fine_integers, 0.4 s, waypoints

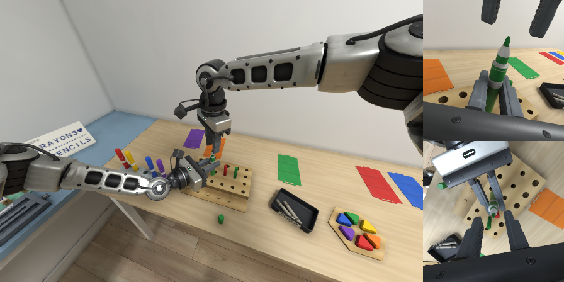R 459 30 214, 0 0 -100, 83 55 0, 32. L 466 23 129, 66 -74 -14, -74 -67 1, 17. Base. Head 5 40. Camera 124 7 515, 76 6 -64, 8 -100 0
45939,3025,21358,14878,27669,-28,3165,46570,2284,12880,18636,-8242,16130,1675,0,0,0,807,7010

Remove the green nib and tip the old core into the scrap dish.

45974,3039,17860,14874,27663,-32,3165,46582,2287,12876,18638,-8240,16129,0,-10,-3,-3,808,7006
